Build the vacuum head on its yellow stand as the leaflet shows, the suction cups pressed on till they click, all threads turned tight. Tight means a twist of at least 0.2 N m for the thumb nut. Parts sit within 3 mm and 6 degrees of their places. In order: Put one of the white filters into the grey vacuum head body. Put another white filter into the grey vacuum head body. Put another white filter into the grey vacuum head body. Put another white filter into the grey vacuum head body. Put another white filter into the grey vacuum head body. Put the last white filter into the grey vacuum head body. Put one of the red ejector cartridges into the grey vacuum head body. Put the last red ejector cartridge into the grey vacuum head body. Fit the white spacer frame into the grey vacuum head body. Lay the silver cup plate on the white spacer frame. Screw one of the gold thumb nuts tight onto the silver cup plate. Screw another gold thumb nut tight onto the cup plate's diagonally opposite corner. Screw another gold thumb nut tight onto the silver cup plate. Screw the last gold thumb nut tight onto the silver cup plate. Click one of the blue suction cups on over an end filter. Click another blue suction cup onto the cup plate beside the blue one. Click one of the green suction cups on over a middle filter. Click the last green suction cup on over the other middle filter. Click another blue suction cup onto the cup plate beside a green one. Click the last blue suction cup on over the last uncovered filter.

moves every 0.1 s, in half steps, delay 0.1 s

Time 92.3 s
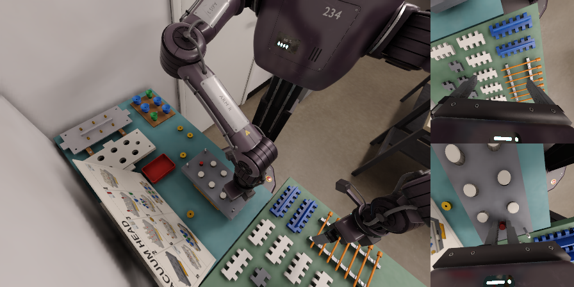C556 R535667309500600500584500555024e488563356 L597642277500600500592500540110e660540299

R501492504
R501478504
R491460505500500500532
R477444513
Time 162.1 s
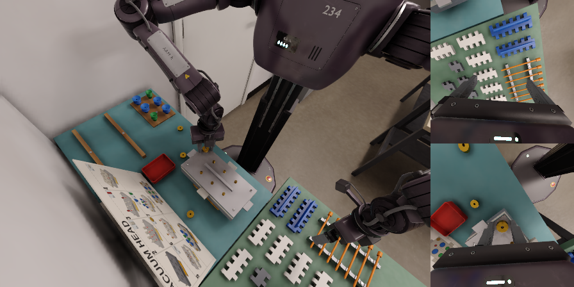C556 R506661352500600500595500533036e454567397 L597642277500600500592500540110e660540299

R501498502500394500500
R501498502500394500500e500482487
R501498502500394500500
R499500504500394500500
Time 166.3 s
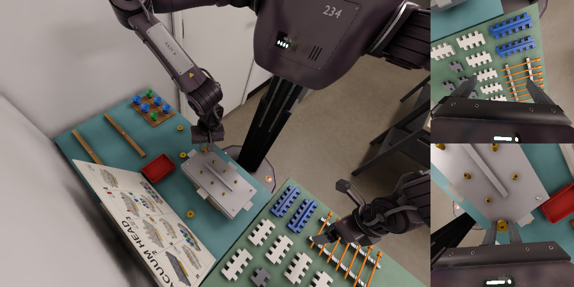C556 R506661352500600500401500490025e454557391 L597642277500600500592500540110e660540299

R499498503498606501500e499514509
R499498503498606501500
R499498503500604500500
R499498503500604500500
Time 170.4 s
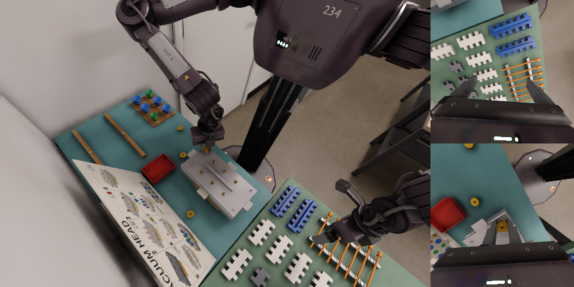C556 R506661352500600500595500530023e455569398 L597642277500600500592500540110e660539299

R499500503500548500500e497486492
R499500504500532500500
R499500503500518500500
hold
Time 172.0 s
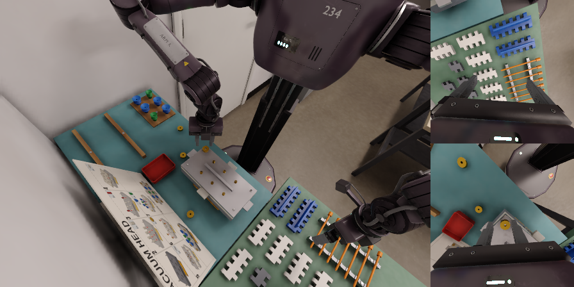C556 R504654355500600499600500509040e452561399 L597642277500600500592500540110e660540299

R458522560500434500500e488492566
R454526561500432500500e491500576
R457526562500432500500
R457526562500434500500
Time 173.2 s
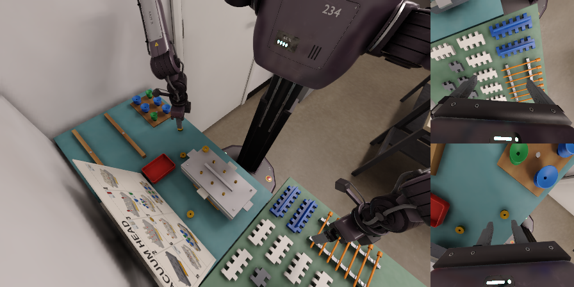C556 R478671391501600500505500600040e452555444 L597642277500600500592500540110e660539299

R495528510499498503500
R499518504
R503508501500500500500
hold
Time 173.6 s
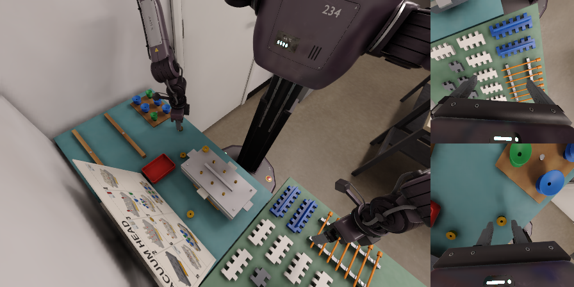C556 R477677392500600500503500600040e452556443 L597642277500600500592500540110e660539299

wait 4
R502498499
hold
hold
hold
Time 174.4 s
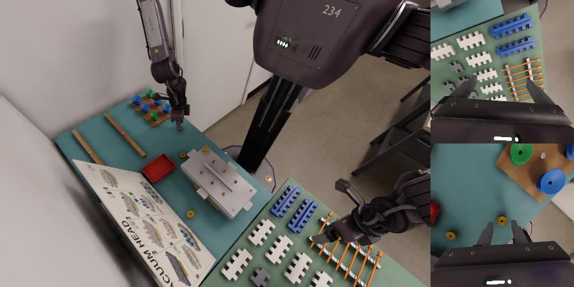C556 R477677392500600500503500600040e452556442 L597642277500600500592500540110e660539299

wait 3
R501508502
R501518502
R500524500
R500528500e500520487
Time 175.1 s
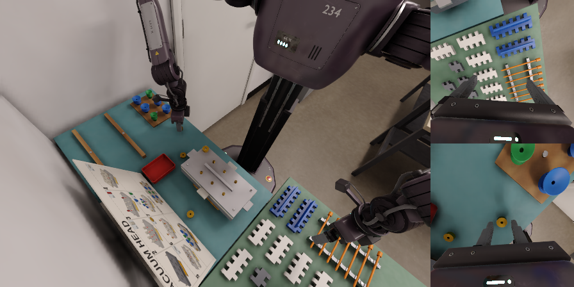C556 R477679392500600500503500600040e451557441 L597642277500600500592500540110e660539299

R501522502e501518491
R501514504500500500460e498508490
hold
hold
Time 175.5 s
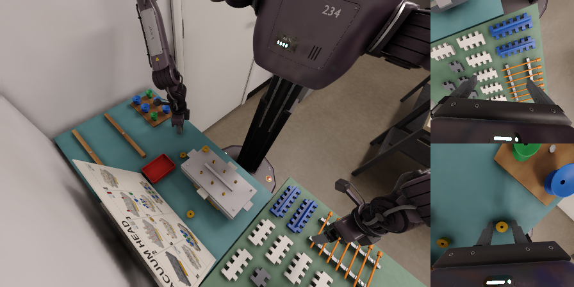C556 R477684392500600500503500600040e451560439 L597642277500600500592500540110e660540299

hold
hold
hold
hold
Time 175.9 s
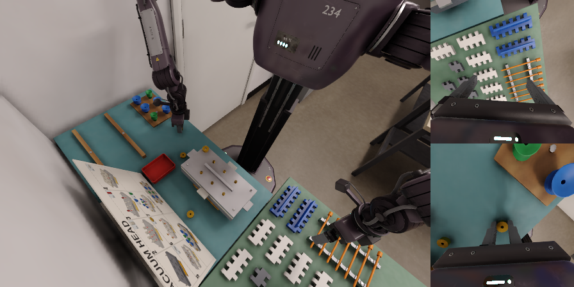C556 R477684392500600500503500600023e451560439 L597642277500600500592500540110e660540299

hold
R503498501
R503488501
R502472499
R502446495
R507426489
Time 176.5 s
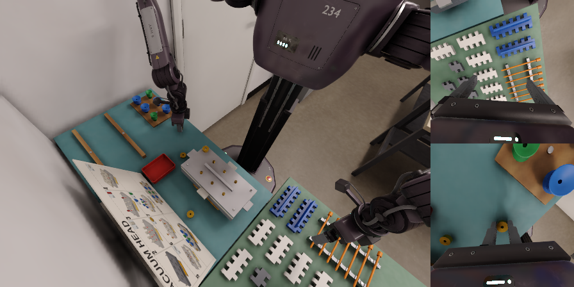C556 R477681392500600500503500600023e451559440 L597642277500600500592500540110e660540299

R518418472500500500500
R527422456500496500500
R528440449500472500500
R527460452500446500500
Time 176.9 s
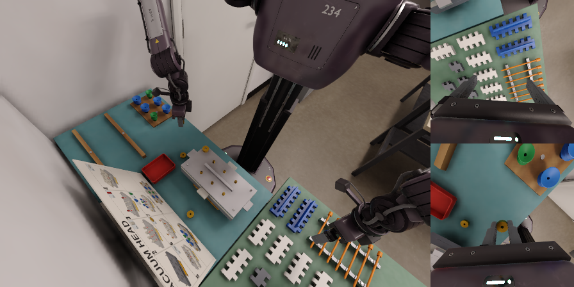C556 R481663384500600499499501600023e451555440 L597642278500600500592500540110e660540299

R527474452500432500500e487498430
R530478449500430500500e487498424
R533480444501432502500e491504416
R535484438500432500500e497502410
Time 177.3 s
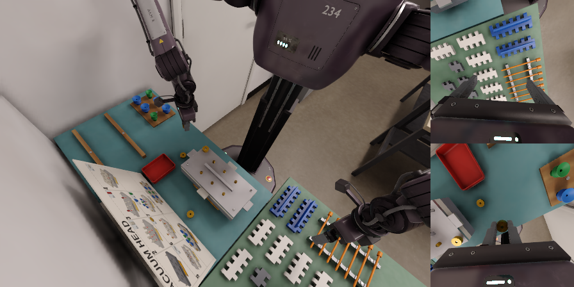C556 R486657374500600500456501590023e449555430 L597642277500600500592500540110e660539299

R537488431500430500500
R540490428500430500500
R542492427498432501500
R543492425498432501500
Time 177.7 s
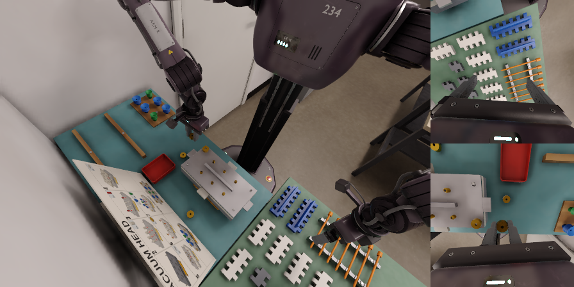C556 R495655357500600500413500549023e450555404 L597642277500600500592500540110e660539299

R543492425500432500500
R543494425500432500500e532490412
R541494426497432499500e540484415
R541492426498430501500e544486420
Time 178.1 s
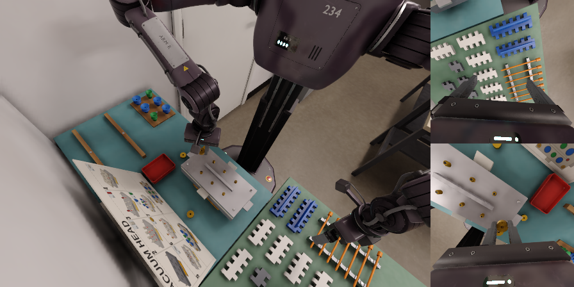C556 R504654342500600500400500506023e455555389 L597642277500600500592500540110e660539299

R541492426500430500500
R541492426500432500500
R541492426497432499500
R540492424497430499500
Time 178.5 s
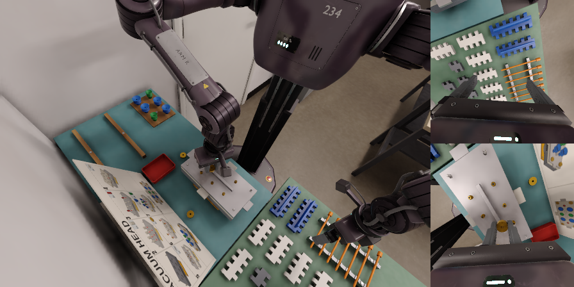C556 R513652325500600500411500454023e466552372 L597642277500600500592500540110e660539299

R539494426500430500500
R540494428500432500500
R538494433498436501500
R531496444498442501500
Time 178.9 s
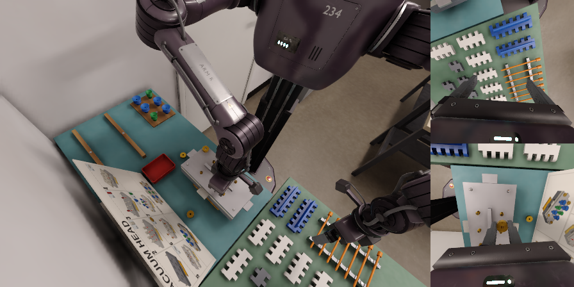C556 R523651306500600500452500412023e483548357 L597642277500600500592500540110e660539299

R523502458498456501500
R515508471497472499500
R507516485499486498500
R502520495
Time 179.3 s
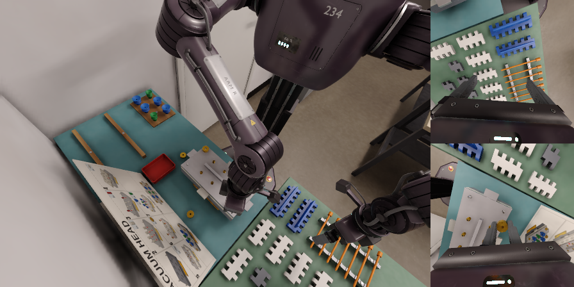C556 R528653297500600500479500402023e492549352 L598642277500600500592500540110e660539299

R503518501
R501514502498500501500
R499506503
hold
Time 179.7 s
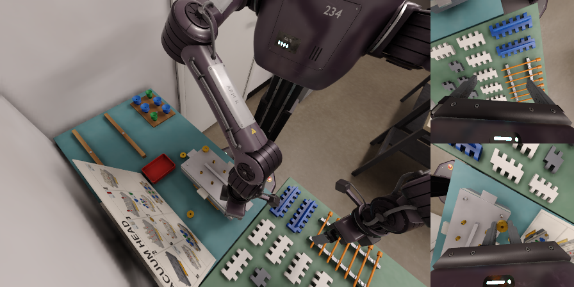C556 R528656296500600500480500402023e493551352 L597642277500600500592500540110e660539299

hold
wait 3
R498498505
hold
hold
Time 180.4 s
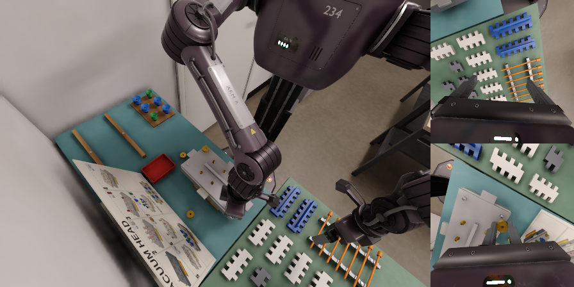C556 R528657296500600499480499402023e493551352 L597642277500600500592500540110e660539299

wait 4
R501498504
R505500502
R509502501
R509502501
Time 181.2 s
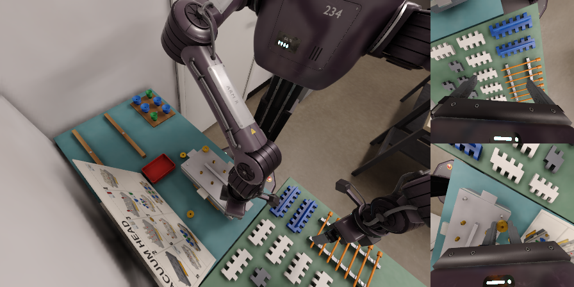C556 R529657296500600499480499402023e493551352 L597642277500600500592500540110e660539299

R509502501
R510502503
R508504504
R505506502
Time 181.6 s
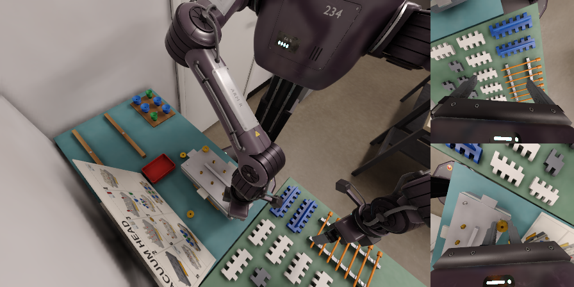C556 R531658296500600499480499402023e495552351 L597642277500600500592500540110e660539299

R501508502
R499508503
R499508503
R499508504
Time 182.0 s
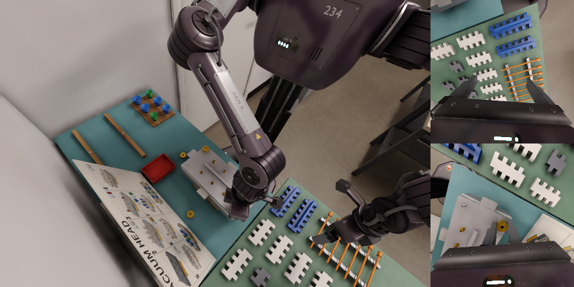C556 R531660296500600499480499402023e496553351 L597642277500600500592500540110e660539299

R499506504
hold
hold
hold
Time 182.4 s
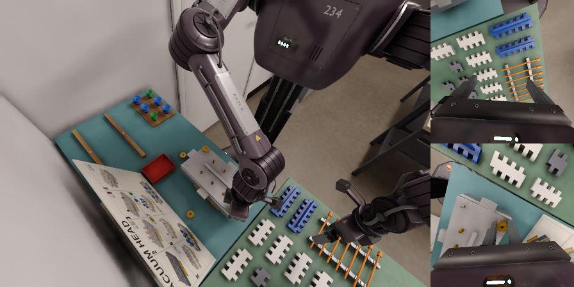C556 R531660296500600500480500402023e496554351 L597642277500600500592500540110e660539299

R499498503
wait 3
R499500503500526500500
R499502503500554500500
R499504503500578500500
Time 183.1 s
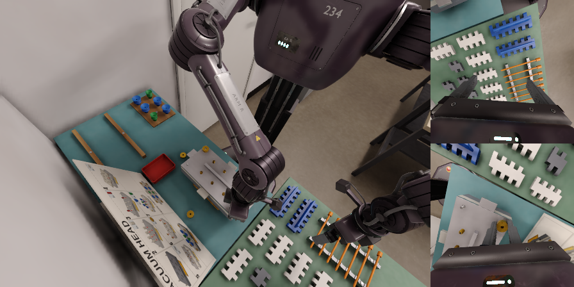C556 R531660296500600500467500406023e496556351 L598642277500600500592500540110e660539299

R499504503500596500500
R499504503500604500500
R499504503500606500500
R499504503500606500500
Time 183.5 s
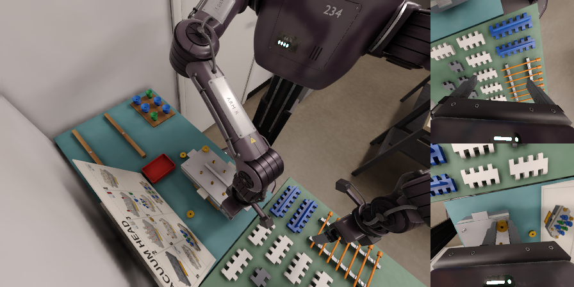C556 R531660296500600500418500442023e495560352 L597642277500600500592500540110e660539299

R499504503499604498500
R499504503499604498500
R499504503500606500500
R499504503500606500500
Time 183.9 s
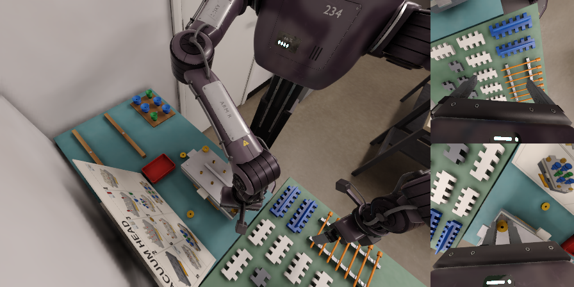C556 R532660296500600500401500517023e494566354 L598642277500600500592500540110e660539299

R499504503499604498500e504510501
R499504503499604498500
R499504503500606500500e508502497
R499504503500606500500e506498498
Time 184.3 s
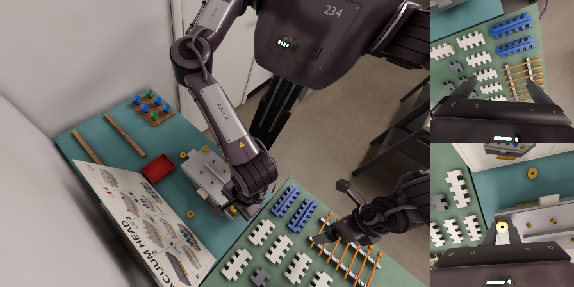C556 R532660296500600500443500582023e494570355 L598642277500600500592500540110e660539299

R499504503499606498500e504504499
R499504503500604500500e504502501
R499504503500604500500e504502501
R499504503500604500500e504502501
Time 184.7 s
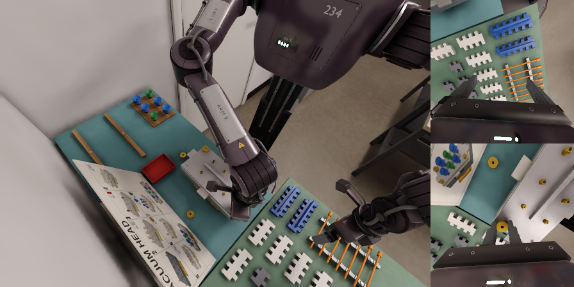C556 R532661296500600500519500598023e494569355 L598642277500600500592500540110e660539299

R499504503500604500500e506498498
R499504503500606500500
R499504503500606500500e504502501
R499504504498606501500e502498499
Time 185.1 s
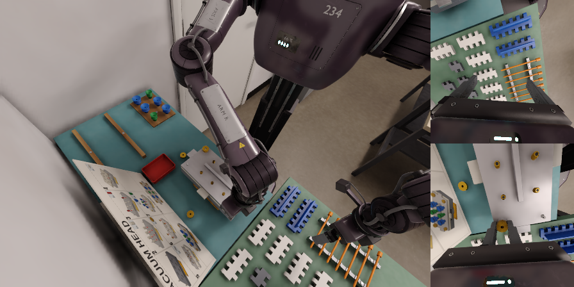C556 R532661296500600500588500547023e494570355 L597642277500600500592500540110e660539299

R499504504498604501500e504500499
R499504504499604498500
R499504504499598498500
R499504504500562500500
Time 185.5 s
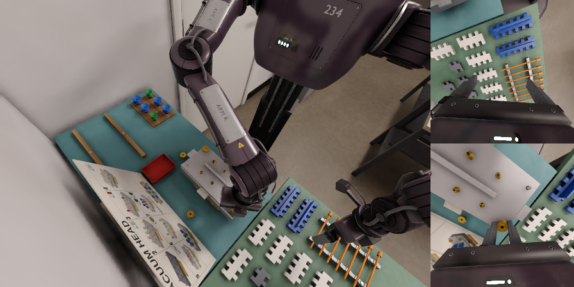C556 R532661296500600500598500480023e494570355 L597642277500600500592500540110e660539299

hold
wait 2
R499498503
hold
hold
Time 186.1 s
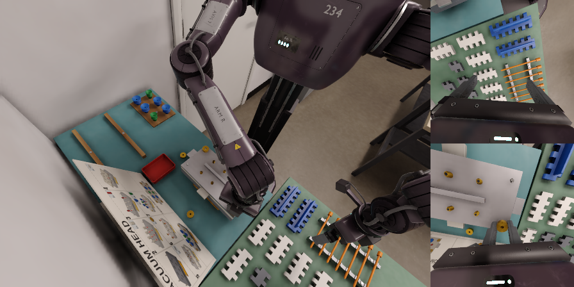C556 R531661296500600500589500455023e494572356 L597642277500600500592500540110e660539299

hold
hold
hold
hold
hold
R499498504500500500512
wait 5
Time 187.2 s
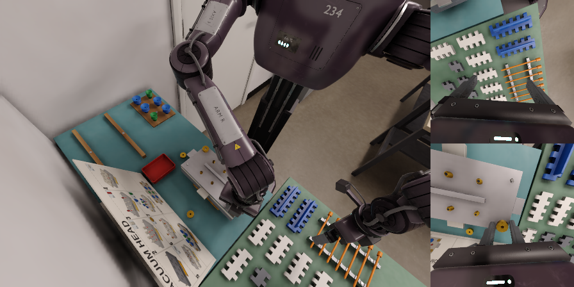C556 R531661296500600500589500455035e494572356 L597642277500600500592500540110e660539299

R499500503500494500500
R501502502500472500500e506486494
R501502504500446500500e505474490
R499500503498422501500
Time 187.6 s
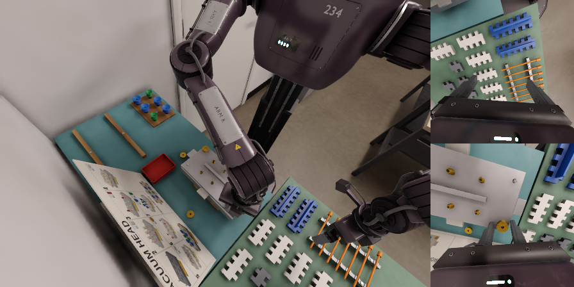C556 R531661296500600500593500463035e494571356 L597642277500600500592500540110e660539299

R499498503500406500500
R499498504500400500500
R499498504500400500500e509474488
R499498504500400500500
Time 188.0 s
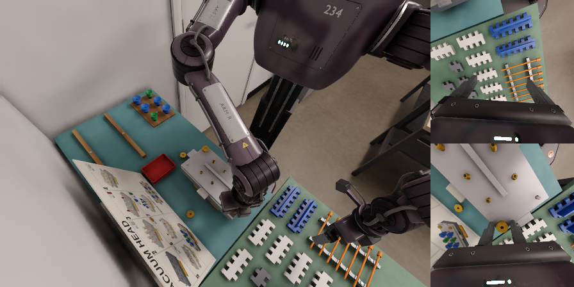C556 R532661296500600500596500529035e494566354 L597642277500600500592500540110e660539299

R499496503500398500500
R499498503500398500500e510470492
R499498503500400500500
R499498504500400500500
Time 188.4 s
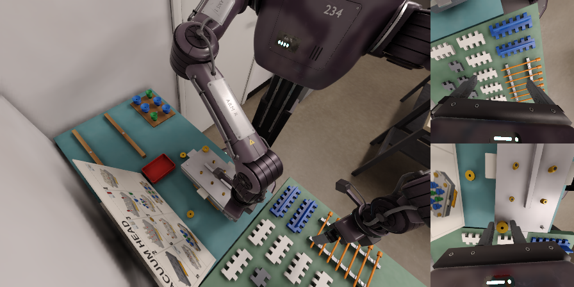C556 R531661296500600500540500592035e496558351 L597642277500600500592500540110e660539299

R499498504500398500500
R499496503500400500500
R501498502500400500500
R501498504499400498500e509486497
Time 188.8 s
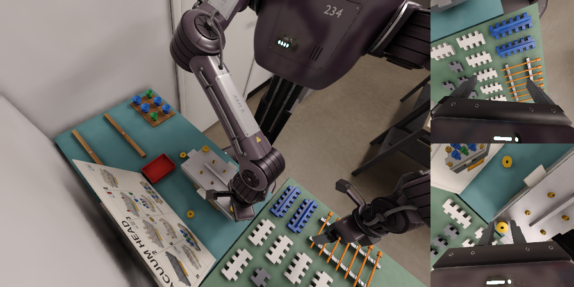C556 R531661296500600500474500597035e497554350 L597642277500600500592500540110e660539299

R499498504499398498500e504496499
R497498503498398501500e503504497
R499498503498400501500e504504499
R499498504500400500500e506502498
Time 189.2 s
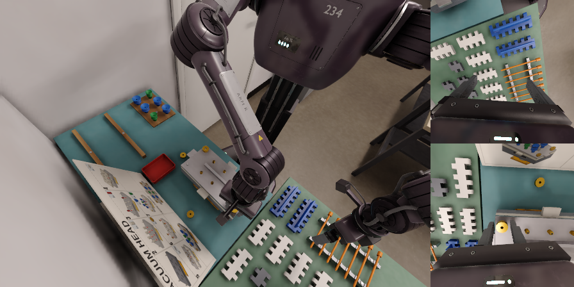C556 R531661296500600500414500551035e498551350 L597642277500600500592500540110e660539299

R499498504500398500500e507502495
R501496502500398500500e508502497
R501498502500398500500e508506497
R499498504500400500500e504502501
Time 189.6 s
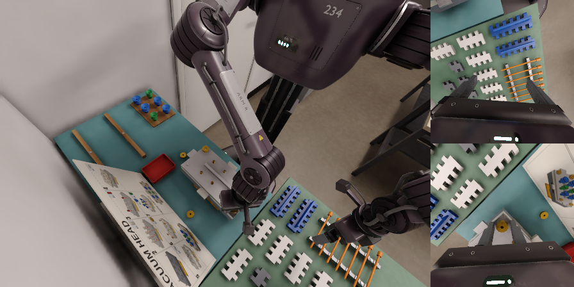C556 R532661296500600500403500476035e498551350 L597642277500600500592500540110e660539299

R499498504500404500500e504502501
R499498503498416501500e502506499
R499498503500438500500
R499498504500468500500
